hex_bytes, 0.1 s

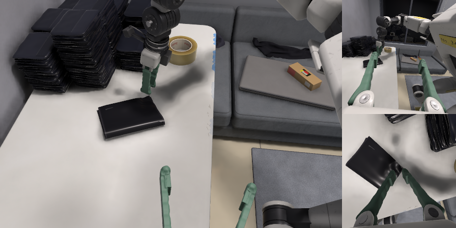R -61 694 766, -17 98 5, 35 1 94, 20. L 64 471 283, 18 7 98, 98 5 -19, 124. Camera 762, 1 73 68, 100 -1 0

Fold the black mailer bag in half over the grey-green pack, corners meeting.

7EC7F07518148BF7918478008007FF801800800000
